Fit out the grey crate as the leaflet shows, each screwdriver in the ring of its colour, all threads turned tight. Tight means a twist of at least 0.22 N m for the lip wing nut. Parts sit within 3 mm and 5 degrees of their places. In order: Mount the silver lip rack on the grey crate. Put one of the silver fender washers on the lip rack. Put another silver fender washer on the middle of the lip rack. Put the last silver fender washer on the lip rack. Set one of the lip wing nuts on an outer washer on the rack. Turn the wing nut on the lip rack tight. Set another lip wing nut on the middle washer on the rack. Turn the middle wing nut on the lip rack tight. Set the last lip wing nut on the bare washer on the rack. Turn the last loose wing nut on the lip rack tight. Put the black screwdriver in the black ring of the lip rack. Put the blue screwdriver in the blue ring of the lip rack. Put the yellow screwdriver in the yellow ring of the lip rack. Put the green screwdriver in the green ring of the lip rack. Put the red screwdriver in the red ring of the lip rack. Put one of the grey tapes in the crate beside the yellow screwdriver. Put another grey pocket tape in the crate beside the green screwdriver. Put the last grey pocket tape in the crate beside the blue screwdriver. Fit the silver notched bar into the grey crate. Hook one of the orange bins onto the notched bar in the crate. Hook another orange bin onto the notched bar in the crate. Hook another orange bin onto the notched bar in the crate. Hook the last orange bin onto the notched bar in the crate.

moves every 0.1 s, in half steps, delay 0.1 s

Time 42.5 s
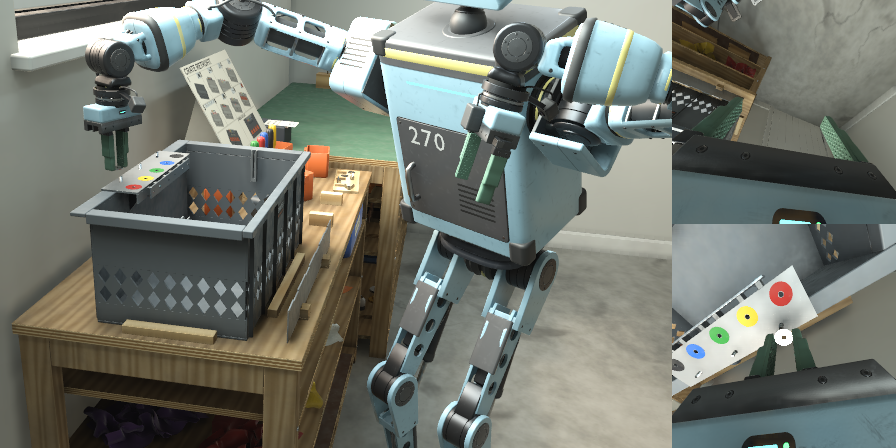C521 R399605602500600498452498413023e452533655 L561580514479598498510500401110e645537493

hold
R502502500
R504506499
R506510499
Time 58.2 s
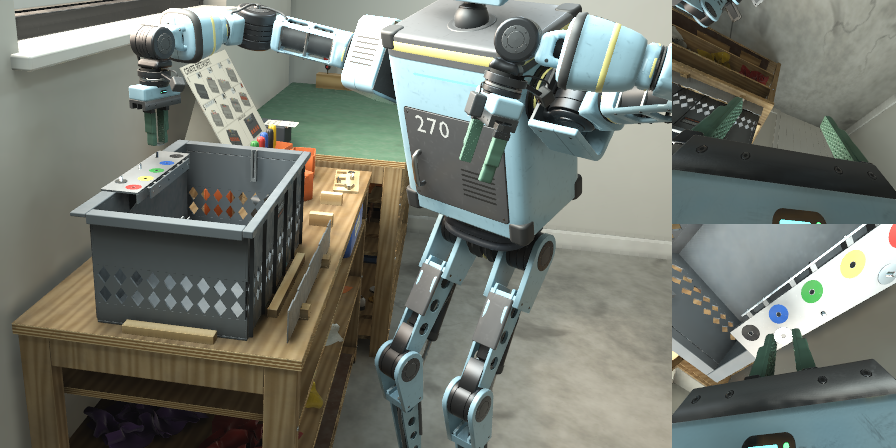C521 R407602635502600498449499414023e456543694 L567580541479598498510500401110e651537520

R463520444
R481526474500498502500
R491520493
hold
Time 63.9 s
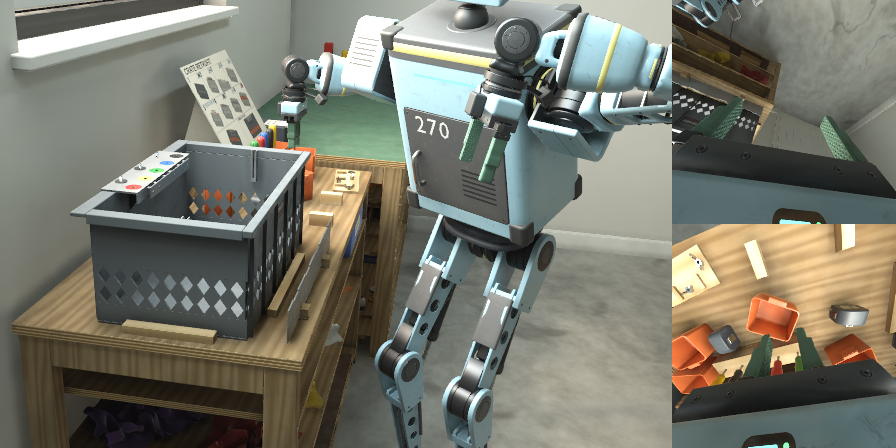C521 R484632759500600499478499402034e562586763 L567580541479598498510500401110e651537520

R565544611500492500500
R564542609500492500500
R564544609500492500500
R565544611502492500500
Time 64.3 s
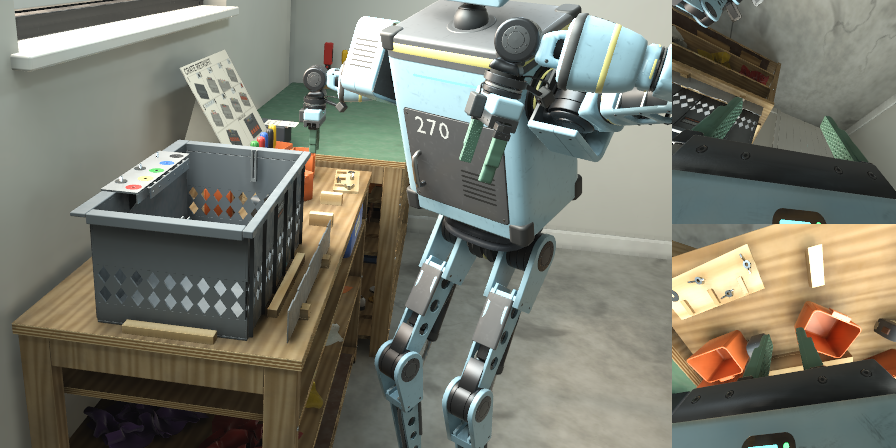C521 R499641783500600499484499401034e572585759 L567580541479598498510500401110e651538520

R565544611502492500500
R565544611500492500500
R562544609500492500500
R560542607502494500500
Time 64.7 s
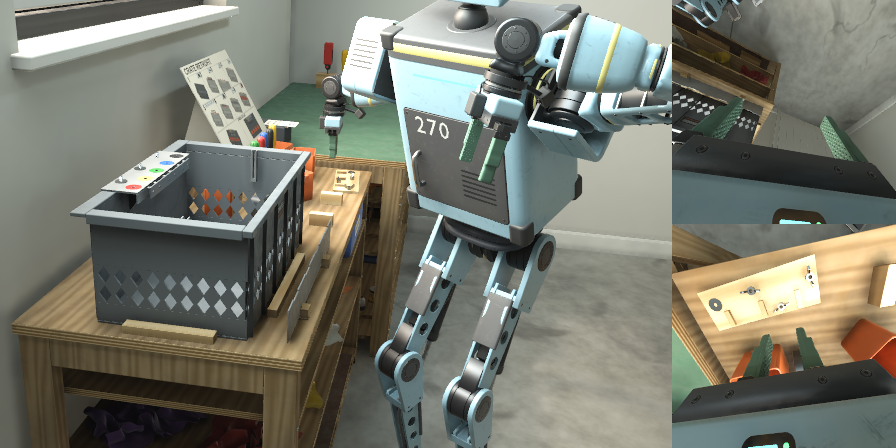C521 R513651807500600499489499401034e571585760 L567580541479598498510500401110e651538520

R555542600502496500500
R547540587
R532538562502498500500
R515532534502498500500
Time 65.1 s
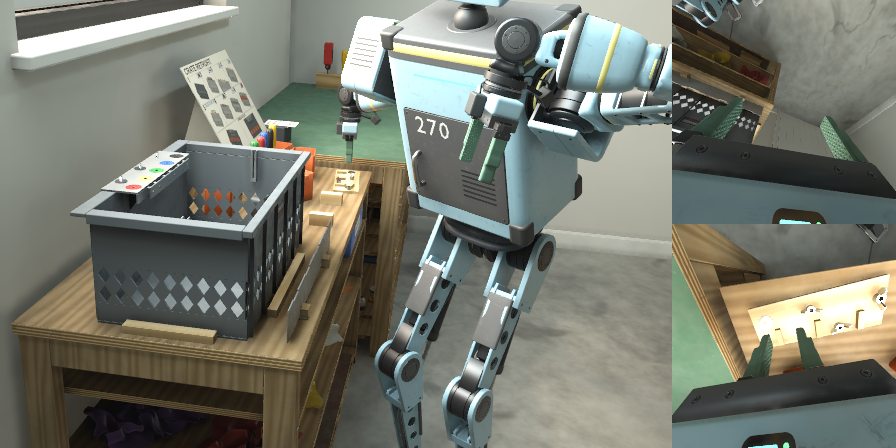C521 R526660827500600499491499400034e561587763 L567580541479598498510500401110e651538520

R502522514
R499508504
hold
hold
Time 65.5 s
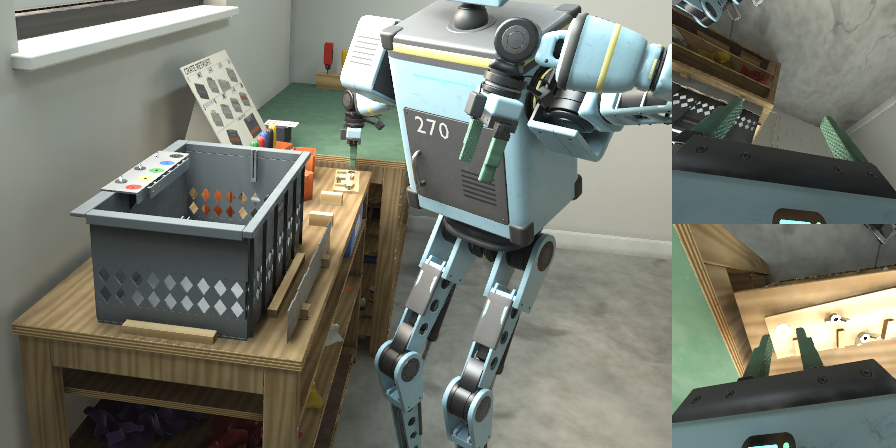C521 R527664830500600500492500400034e558588763 L567580541479598498510500401110e651538520

hold
R496514502
R493526505
R492528503
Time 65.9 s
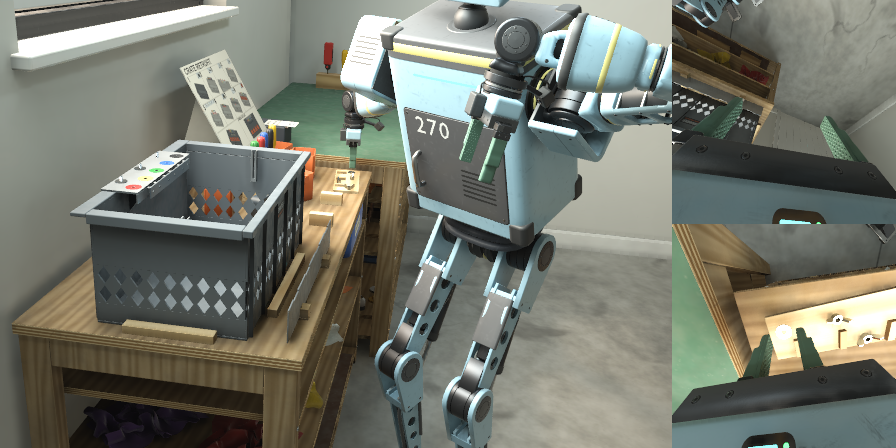C521 R526667830500600500492500400034e555589763 L567580541479598498510500401110e651538520

R498520500
R500510500
hold
hold
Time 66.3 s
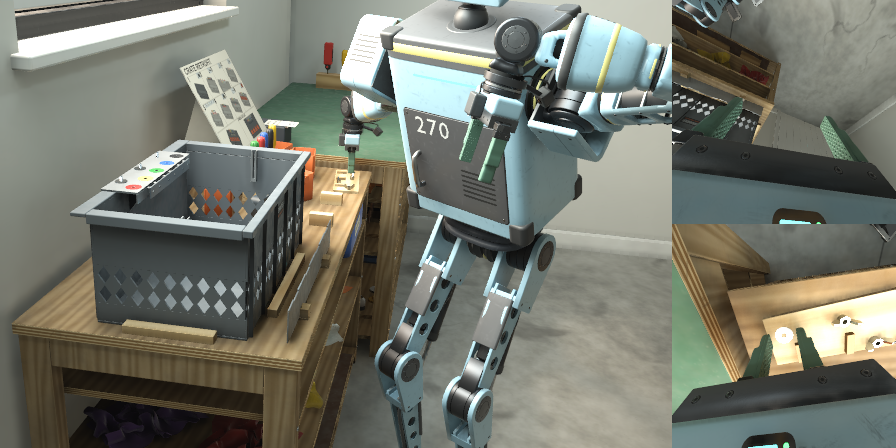C521 R526670830500600500492500400034e554590763 L567580541479598498510500401110e651538520

hold
R500502500500500502500
R500506500
R500510500
R498510500
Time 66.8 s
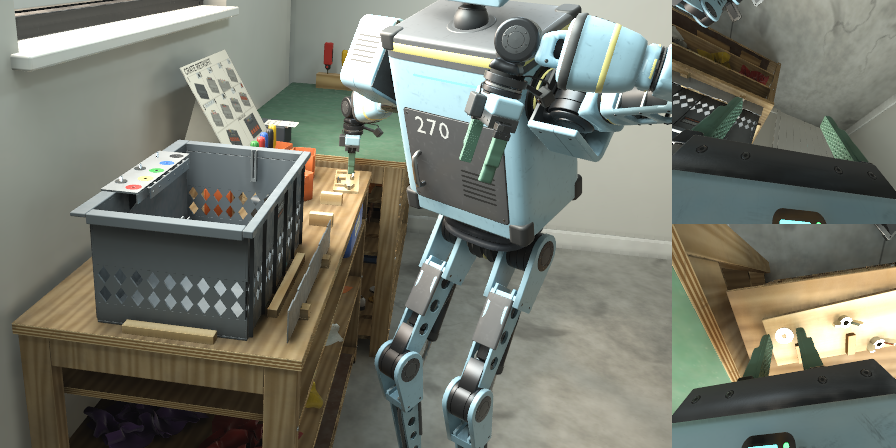C521 R526671830499600500492500400034e553591763 L567580541479598498510500401110e651538520

R500508498
R500500500
R500500500500500500503
hold
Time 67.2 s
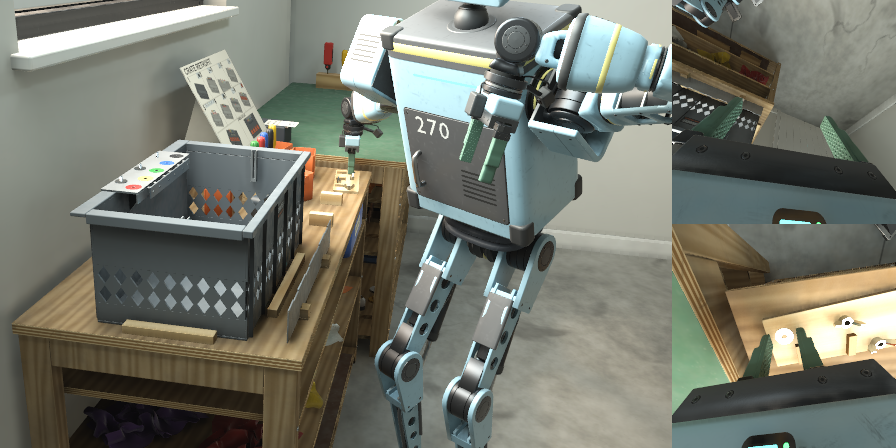C521 R526671830499600500492500400036e553591763 L567580541479598498510500401110e651538520

hold
hold
hold
R500500500500500500475
hold
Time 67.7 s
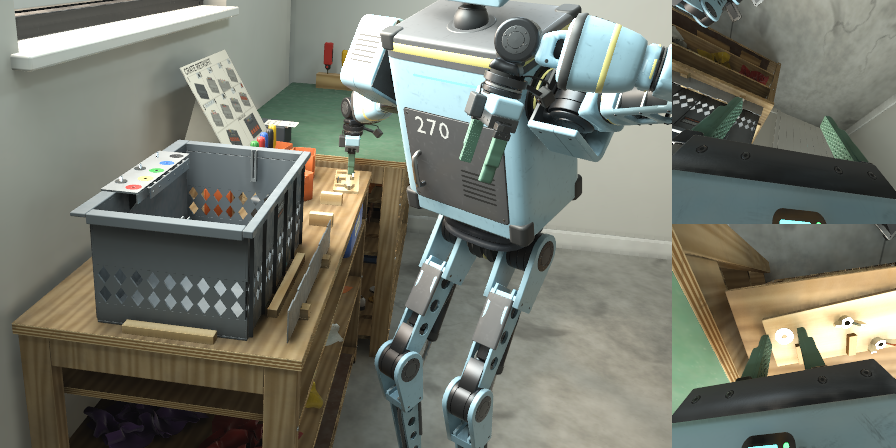C521 R526671830499600500492500400037e553591763 L567580541479598498510500401110e651538520

hold
hold
hold
hold
R493478491
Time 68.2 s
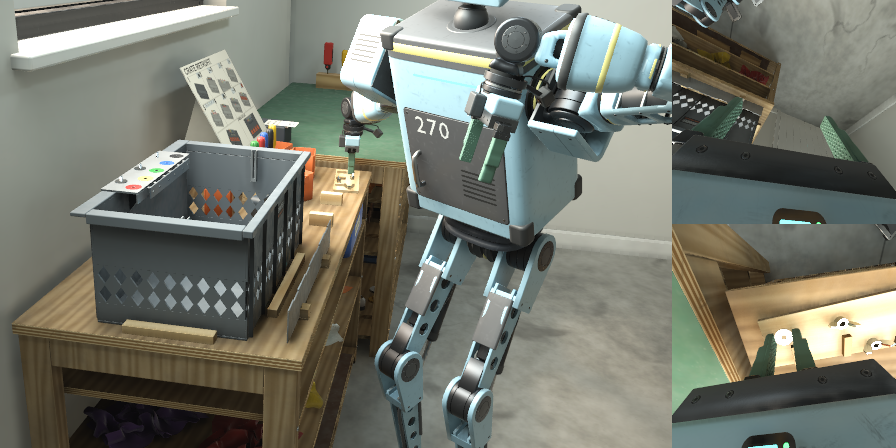C521 R526671830499600500492500400023e553591763 L567580541479598498510500401110e651538520

R485456478
R472448455
R459454433500502500500
R447456418500504500500
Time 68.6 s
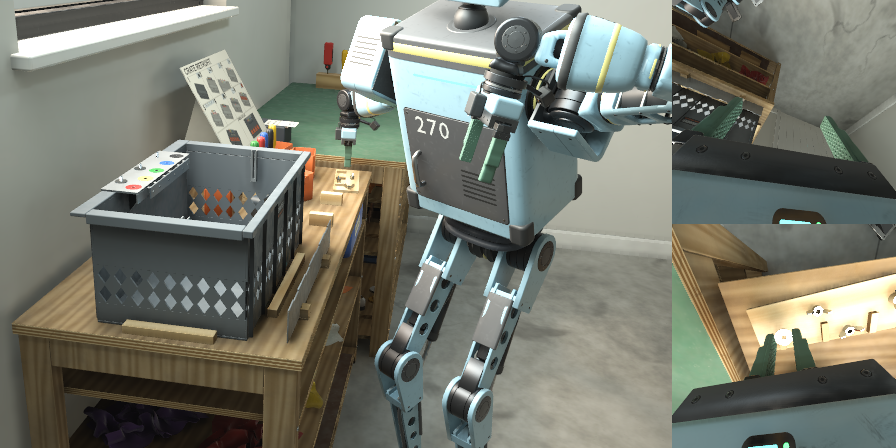C521 R520661821500600501492501400023e564587761 L567580541479598498510500401110e651538520

R440456407498506500500
R432456398498506500500
R432458396498508500500
R432458394498508500500
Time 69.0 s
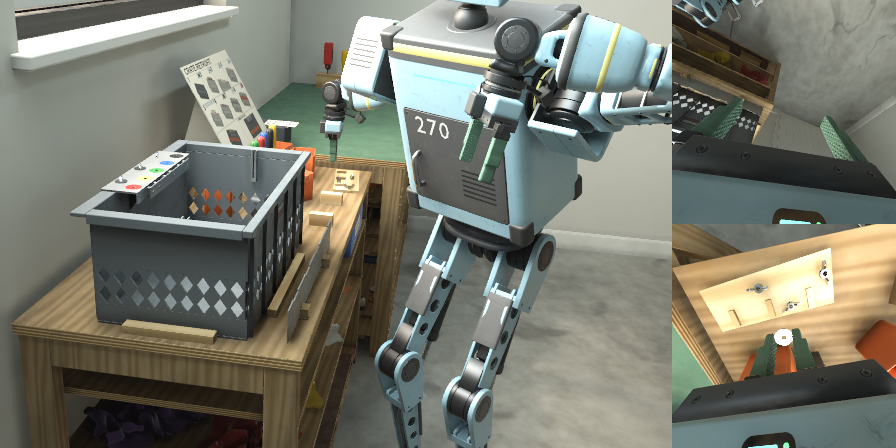C521 R508652804500600501488501401023e570585760 L567580541479598498510500401110e651538520

R432458396498508500500
R430458396498508500500
R428456396498508500500
R430456398498508500500
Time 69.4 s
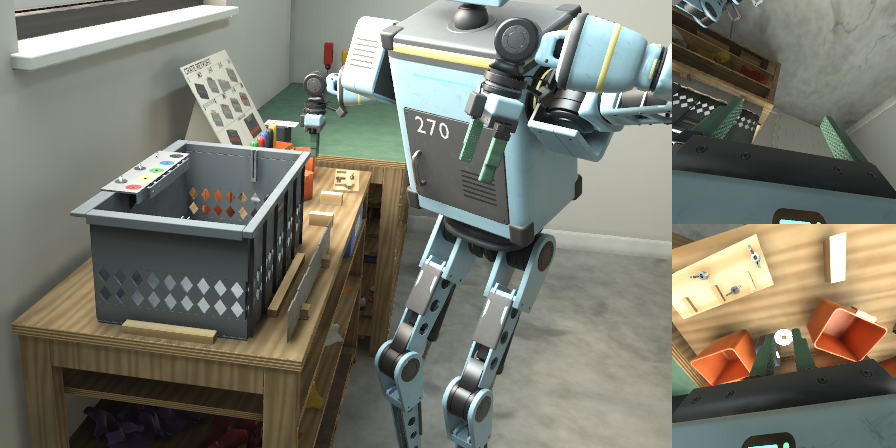C521 R491642778500600500481500402023e566585761 L567580541479598498510500401110e651538520

R430456396500510500500
R430456396500510500500
R432458398498508500500
R432458398498508500500
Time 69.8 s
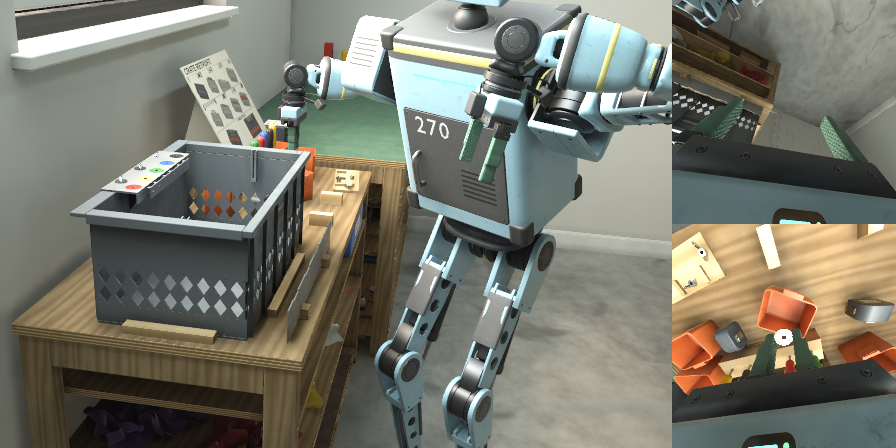C521 R477632756500600500475500403023e552585765 L567580541479598498510500401110e651538520

R430456396500508500500
R432456398500508502500e392480508
R432458398498508500500e388466504
R432458396498508500500e380468493
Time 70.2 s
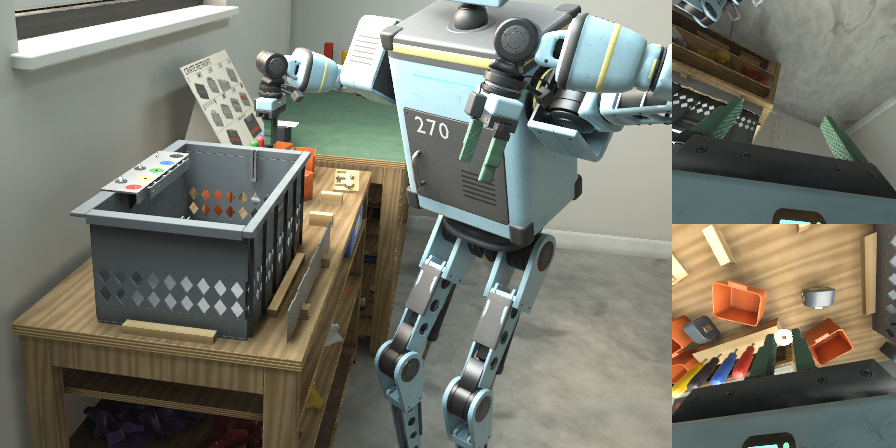C521 R463624737500600500470500405023e535584767 L567580541479598498510500401110e651538520

R433458400500508500500e381476481
R432456398500508502500e379468471
R432458398500508500500e382462463
R432462398498508500500e387454454
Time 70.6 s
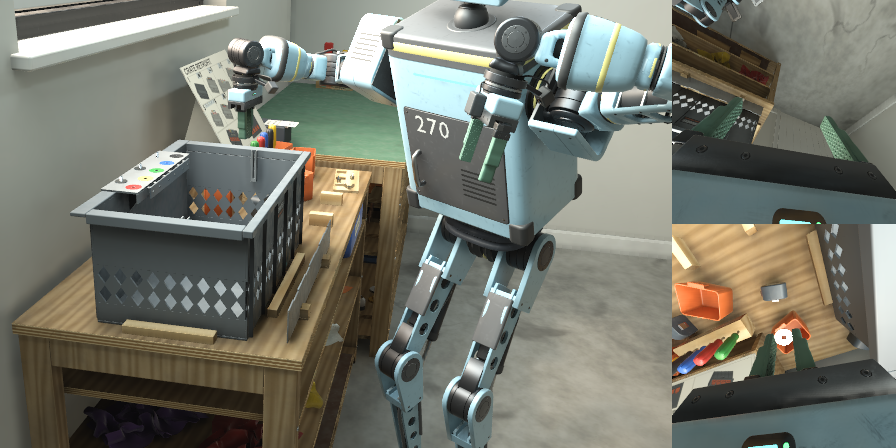C521 R447613712500600500464500407023e503575761 L567580541479598498510500401110e651537520

R430462396498510502500e394444447
R432472394500510502500
R430476392498508502500
R428484392498508500500
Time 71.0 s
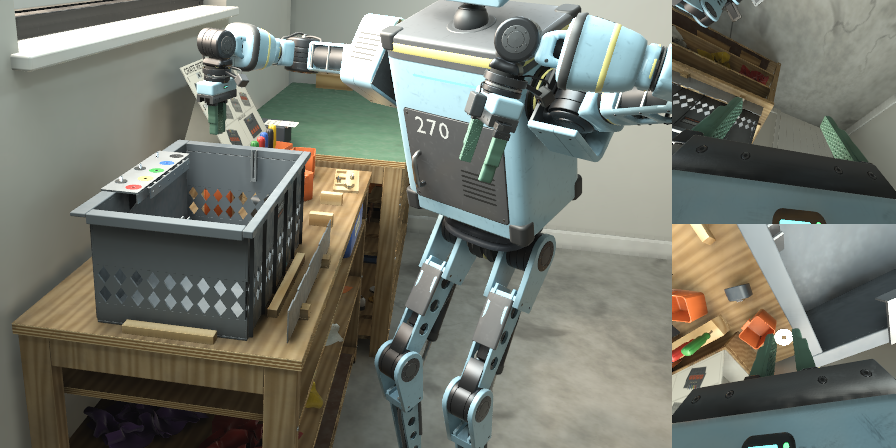C521 R431607689500600499457499410023e480562747 L567580541479598498510500401110e651538520

R428486394498508500500
R428488394500506502500
R427492390500506502500
R432498398498506502500
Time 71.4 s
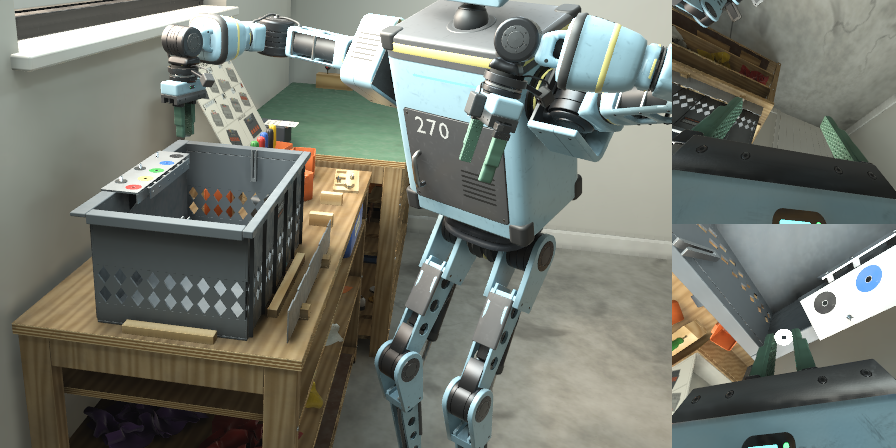C521 R416604666501600499452500412023e464549725 L567580541479598498510500401110e651538520

R440506411498504502500
R455516435
R475524463e486508455
R488522487
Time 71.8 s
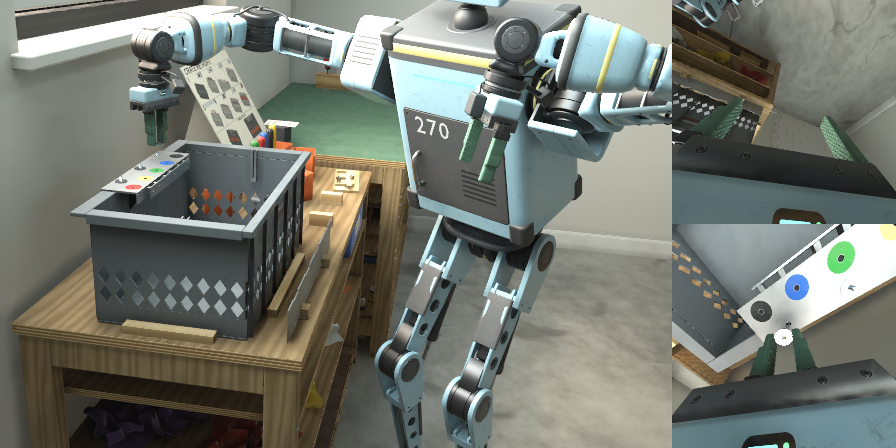C521 R406606651500600499451499413023e458546708 L567580541479598498510500401110e651538520

R496512499
hold
hold
hold
R502502502
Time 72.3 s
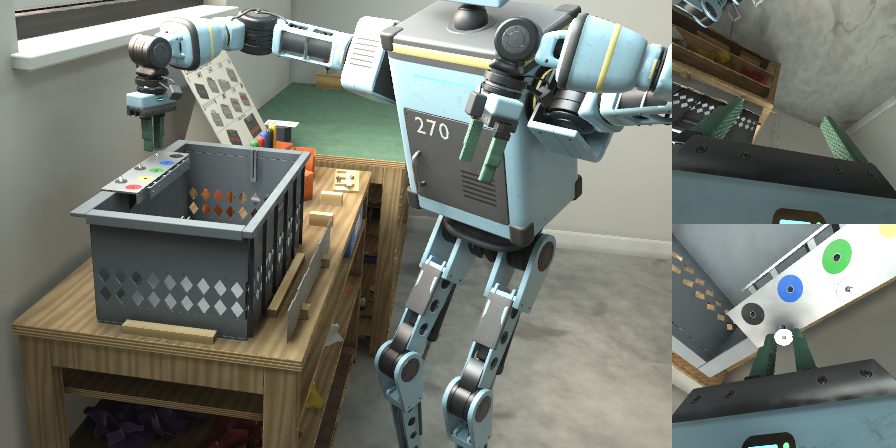C521 R406608650500600498451498413023e458547707 L567580541479598498510500401110e651538520

R506502499
R508502497
R508502497
R506504497
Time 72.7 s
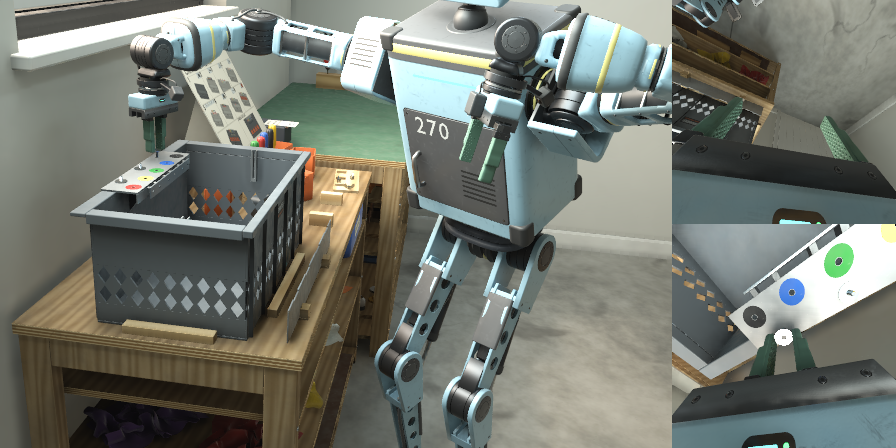C521 R407608650500600499451499413023e458547708 L567580541479598498510500401110e651538520

R504508498
R502510500
R500512500
R500512500
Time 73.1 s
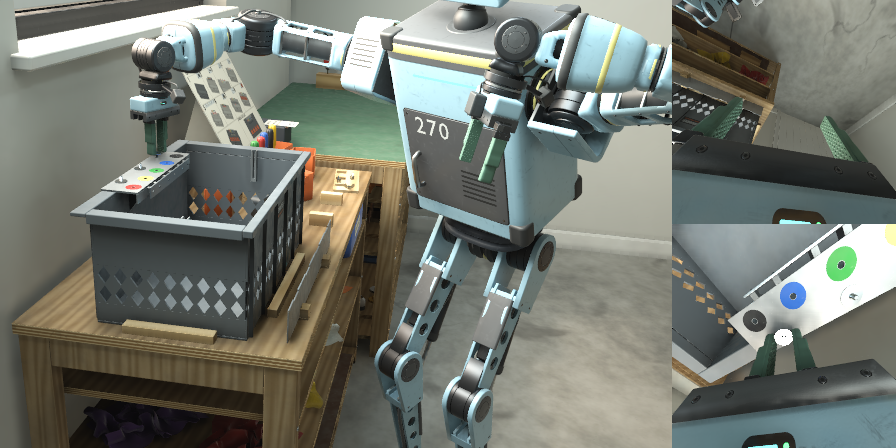C521 R407610650500600499451498413023e458547708 L567580541479598498510500401110e651538520

R500510500
R500510500
R500510500e502490498
R500508500
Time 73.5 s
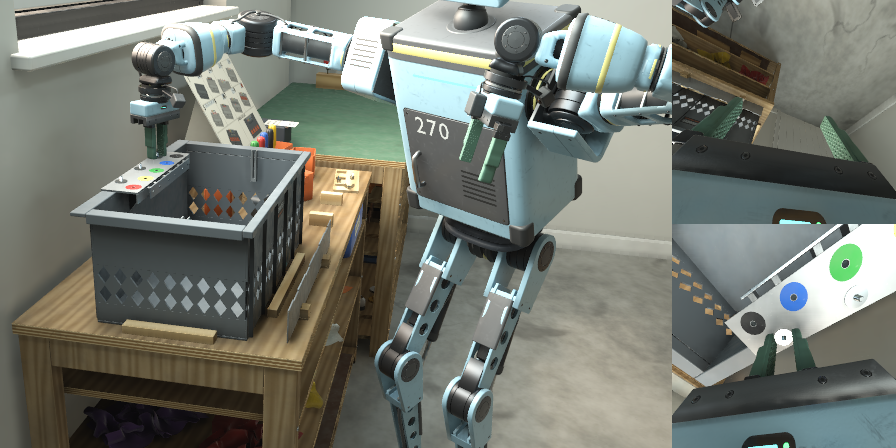C521 R408612650500600498451498413023e458547707 L567580541479598498510500401110e651538520

R500500500e500504502
Re498512502
hold
hold
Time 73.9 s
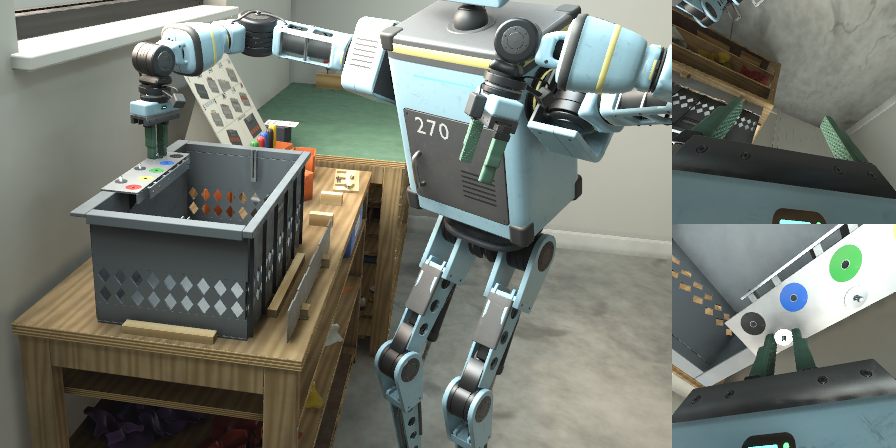C521 R407612650500600499451499413023e458547708 L567580541479598498510500401110e651538520

hold
hold
R500500500500500502511
hold
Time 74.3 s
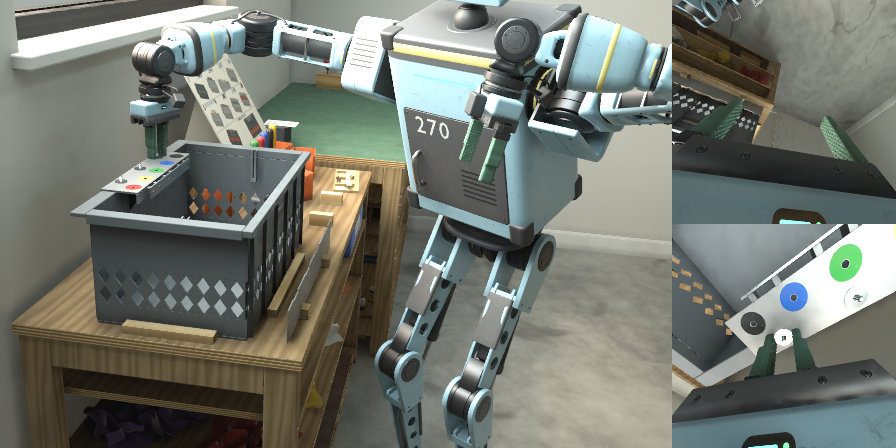C521 R408612650500600499451499413023e458548708 L567580541479598498510500401110e651538520

hold
hold
R500488502
R502466504
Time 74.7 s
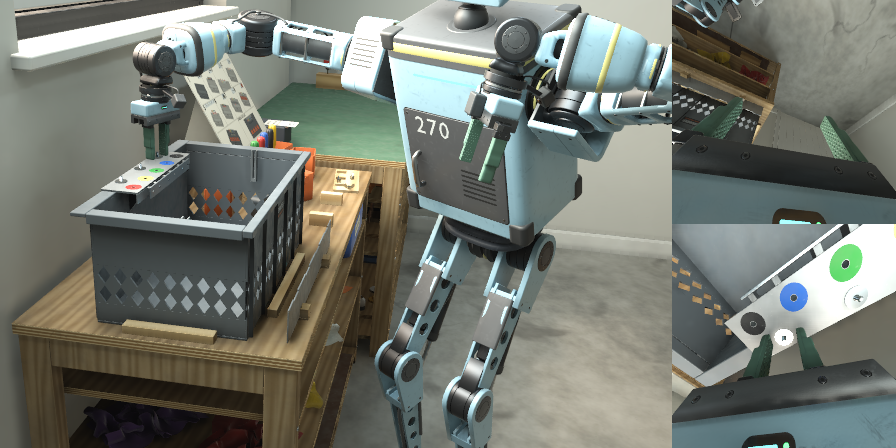C521 R408611650499600499451498413034e458547708 L567580541479598498510500401110e651538520

R517454524500504500512
R538458558500508500500
R556474588500512500500
R566492604500516498500
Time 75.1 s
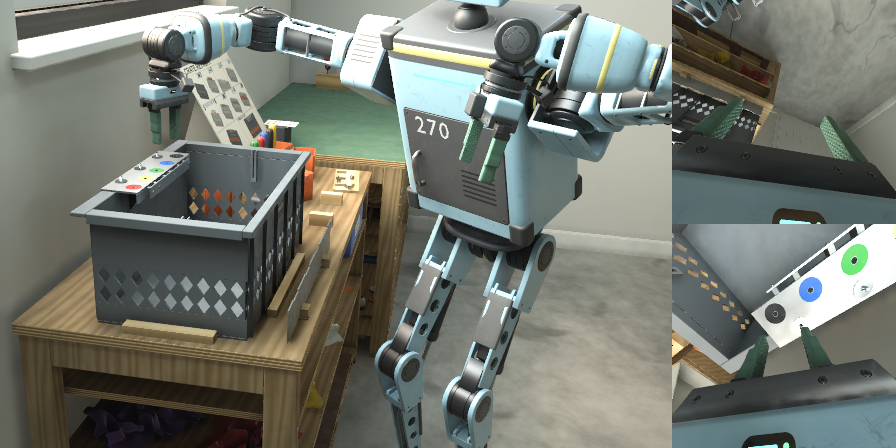C521 R415603661498600498446498416046e463547722 L567580541479598498510500401110e651538520

R571506610500518498500
R573512614502520500500
R573514612502522500500
R573518612500522498500e586580586
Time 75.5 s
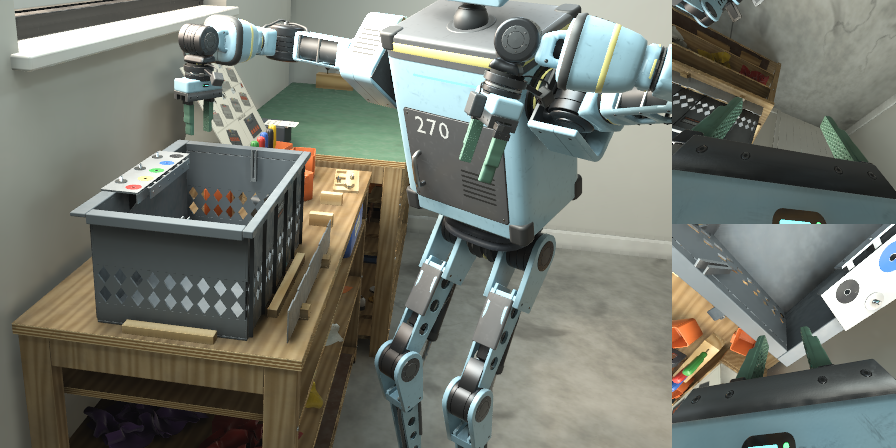C521 R430605684498600499435498424046e478561745 L567580541479598498510500401110e651538520

R570524608500520498500
R571532610502522498500
R570542608502522498500e610556558
R568548606502520498500e618534553
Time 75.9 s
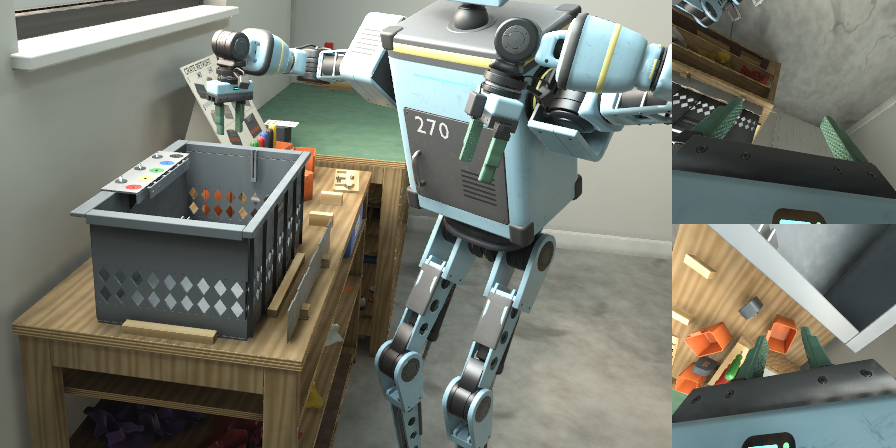C521 R446612707499600498423498436046e500576759 L567580541479598498510500401110e651538520

R566552606502520500500e620532541
R566552602500520500500e625534530
R565554601500518498500e621532519
R565552601502518500500e616520509
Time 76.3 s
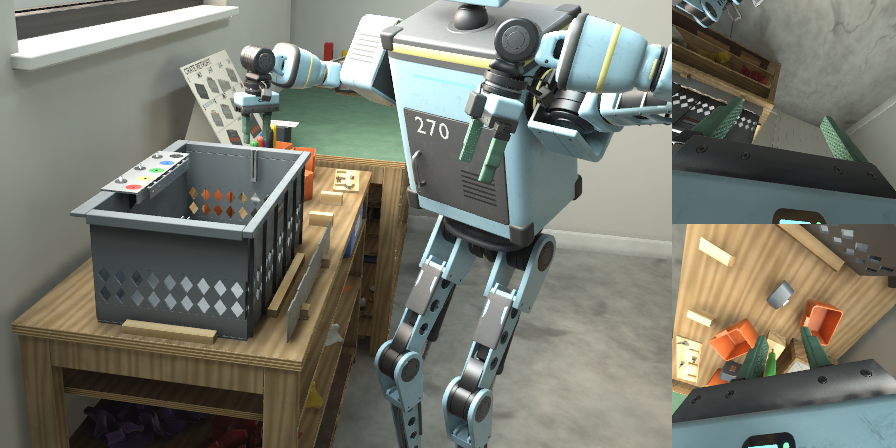C521 R460623729499600499415498447046e526583766 L567580541479598498510500401110e651538520

R566554602502520500500
R565552601500520500500
R563552597500516498500
R556548588500512500500e576516482
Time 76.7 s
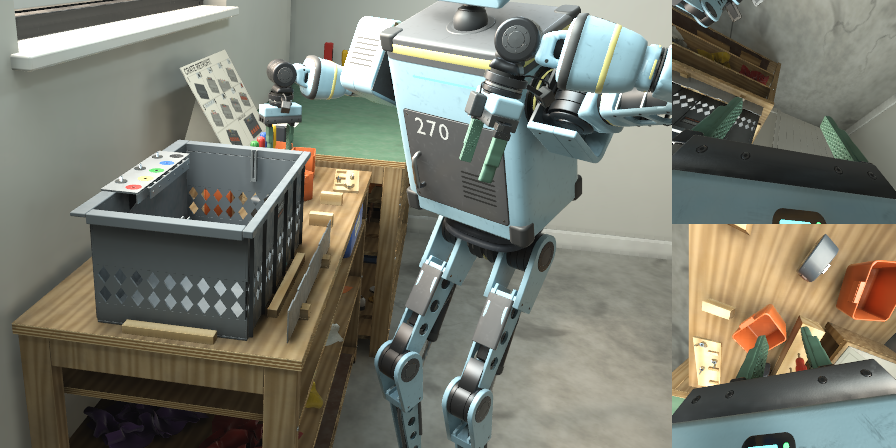C521 R474635751499600499408499460046e550587765 L567580541479598498510500401110e651538520

R545538571502510500500e556516483
R533526550502506500500e535510487
R518516530
R507506511
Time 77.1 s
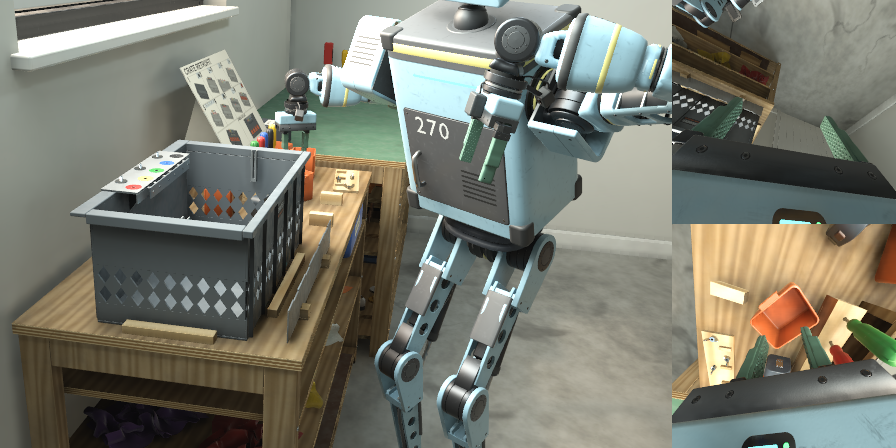C521 R482641763499600500407499464046e559589762 L567580541479598498510500401110e651538520

hold
hold
hold
B503502498
B510508491
